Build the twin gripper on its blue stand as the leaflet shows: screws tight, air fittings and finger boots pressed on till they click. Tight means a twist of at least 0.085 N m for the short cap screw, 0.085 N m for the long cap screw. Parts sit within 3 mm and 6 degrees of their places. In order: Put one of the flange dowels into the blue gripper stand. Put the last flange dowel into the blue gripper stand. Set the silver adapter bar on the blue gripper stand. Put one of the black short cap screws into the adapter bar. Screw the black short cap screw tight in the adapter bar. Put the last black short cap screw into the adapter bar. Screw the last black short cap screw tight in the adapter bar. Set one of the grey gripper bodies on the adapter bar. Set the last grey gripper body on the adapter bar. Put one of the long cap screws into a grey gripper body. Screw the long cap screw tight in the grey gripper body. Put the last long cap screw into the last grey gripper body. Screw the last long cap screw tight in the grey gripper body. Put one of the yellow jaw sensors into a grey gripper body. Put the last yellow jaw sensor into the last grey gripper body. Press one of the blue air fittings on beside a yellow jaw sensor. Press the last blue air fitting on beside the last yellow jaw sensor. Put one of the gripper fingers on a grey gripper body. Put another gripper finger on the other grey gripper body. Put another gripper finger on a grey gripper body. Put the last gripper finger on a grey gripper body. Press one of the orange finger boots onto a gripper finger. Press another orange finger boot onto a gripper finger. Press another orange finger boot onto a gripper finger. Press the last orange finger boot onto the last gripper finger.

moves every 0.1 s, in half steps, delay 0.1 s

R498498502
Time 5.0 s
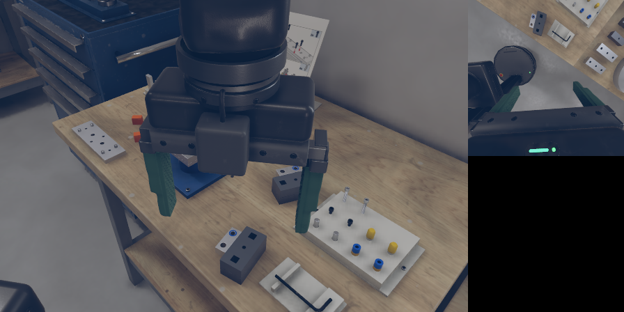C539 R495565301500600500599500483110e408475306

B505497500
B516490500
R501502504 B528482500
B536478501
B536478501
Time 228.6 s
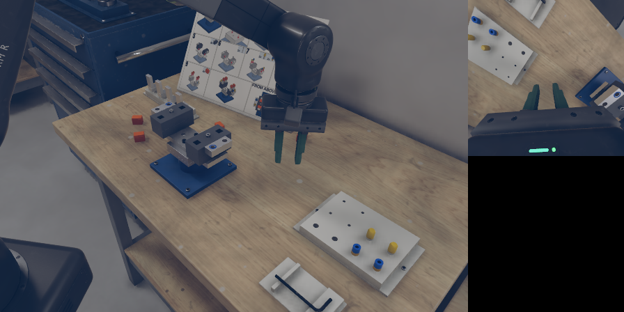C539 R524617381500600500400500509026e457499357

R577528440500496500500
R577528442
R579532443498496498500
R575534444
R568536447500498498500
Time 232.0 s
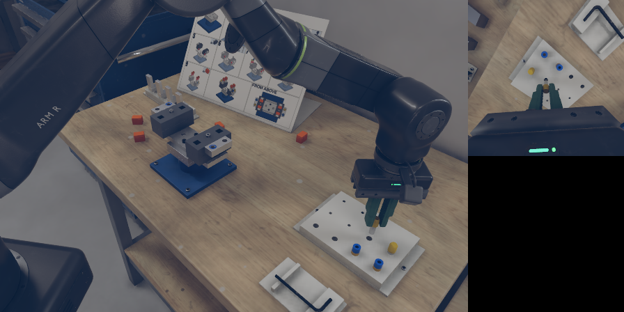C539 R559630356500600500400500505012e483520347

R498482500
hold
hold
R487486506
R474472514
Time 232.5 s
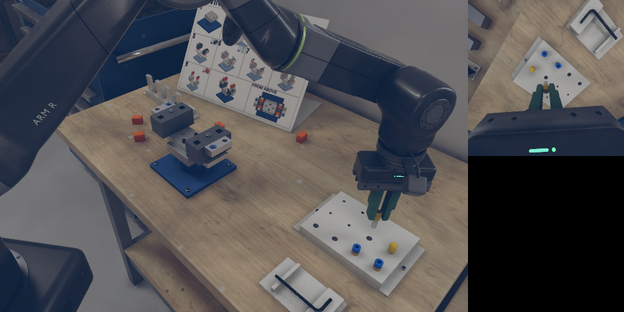C539 R559627356500600500400500505012e482518347

R454464528
R434464537
R423464545
R418464549
R418468549
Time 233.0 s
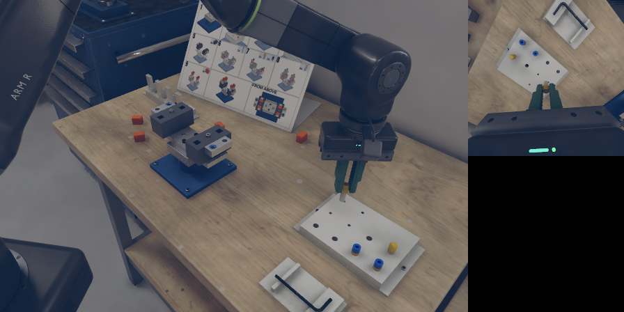C539 R543618366501600500400501505012e470506350

R418470549
R418472549
R418474549
R416476551
R416476551
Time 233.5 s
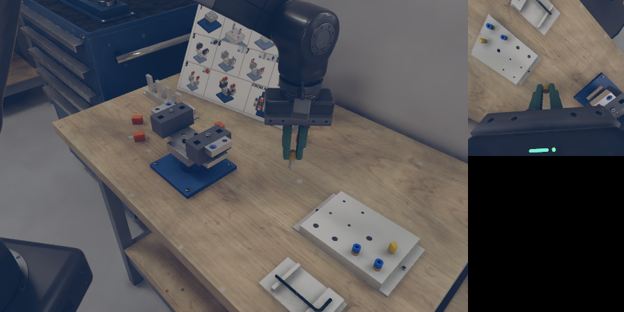C539 R521610380500600500400500505012e454495354

R416478551
R416482549
R416486549
R423490545500502502500
R441500534
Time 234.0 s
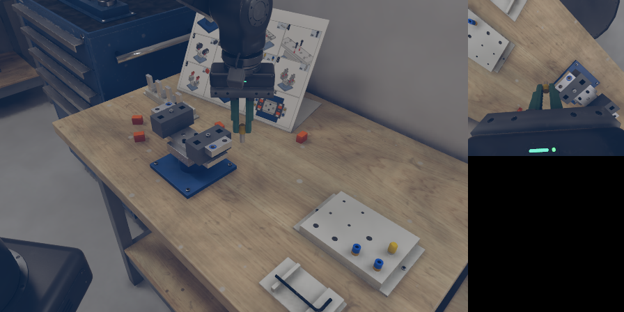C539 R498605394500600500400500505012e438487357

R463508521
R480508509502500500500
hold
hold
hold
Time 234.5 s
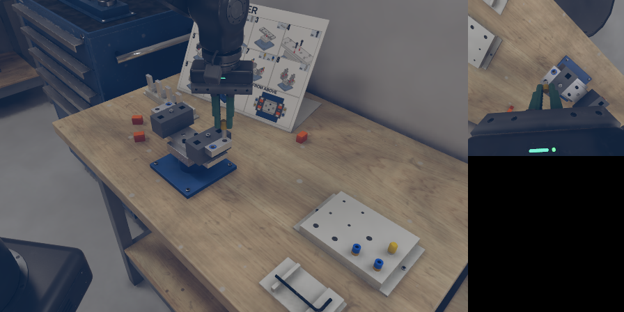C539 R491607399500600500400500506012e434486359

R498504500
R500508500
R500512500
R498512500
R498508498
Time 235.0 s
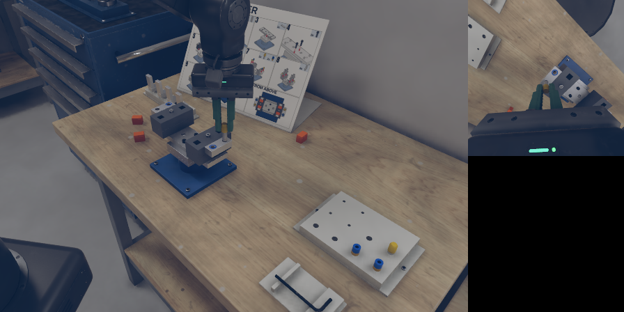C539 R491609399500600500400500506012e435487360

R498502498
hold
hold
R498514500
R498526500
R498522500
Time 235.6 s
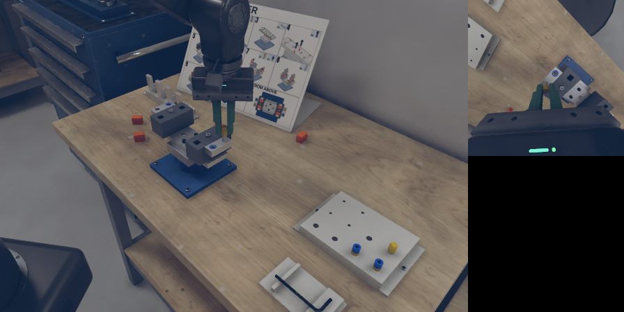C539 R491611399500600500400500506012e436488362

R498510498
R498504498
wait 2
R498500500500500500515
R498500500500500500513
hold
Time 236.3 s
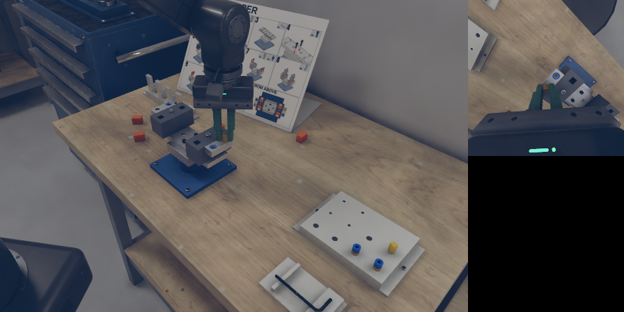C539 R491615399500600500400500506012e437490363

hold
hold
hold
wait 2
R496480497
R501464496
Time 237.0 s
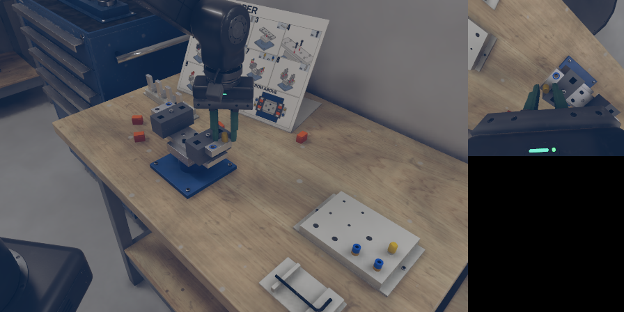C539 R491615399500600500400500506025e437490363

R518462484
R538470471
R563484457
R581500443
R588512438
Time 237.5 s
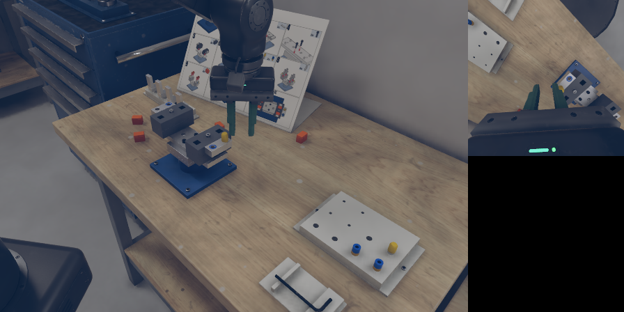C539 R502607392500600500400500506025e439488358

R588518438
R585522440
R585526442500498498500
R585528442
R585530440
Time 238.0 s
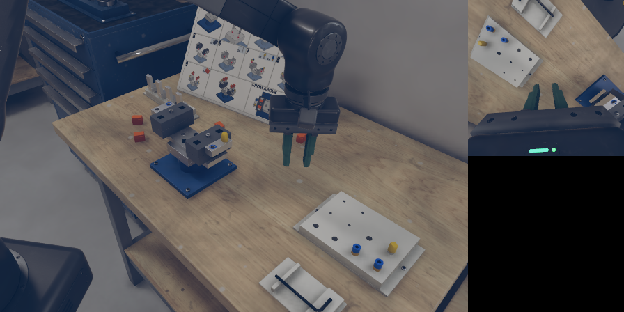C539 R527614375499600501400499505025e456496354

R583530441
R583532441
R583536441
R581538443
R579540445
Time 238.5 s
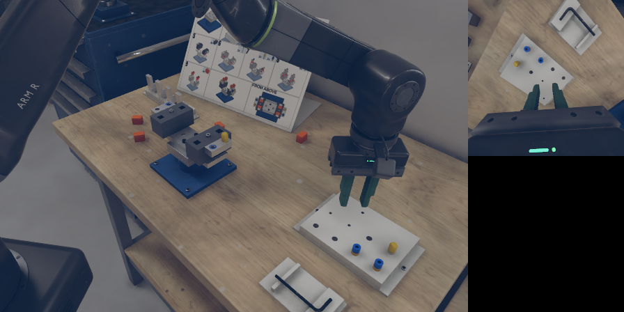C539 R551624358499600501400499505025e474510348

R572542448
R554538461
R534530477
R514516490
R503506496
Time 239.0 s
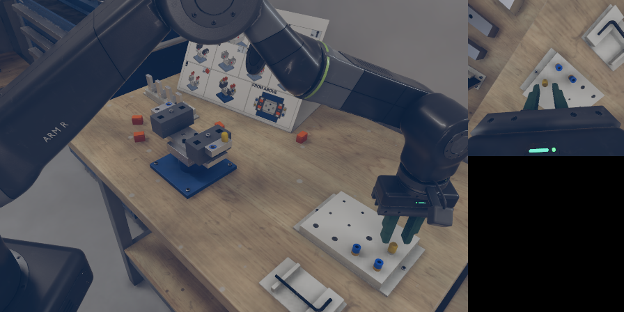C539 R566634348499600500400499505025e488525343

hold
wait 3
R498496502
hold
hold
hold
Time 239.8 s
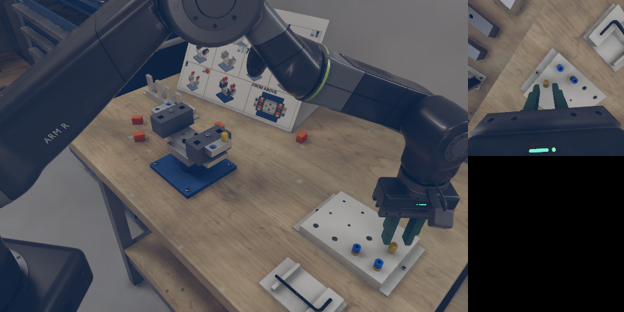C539 R567634348500600500400500505025e488526343

R498512500
R498524500
R498524500
R498518500
hold
R498500500
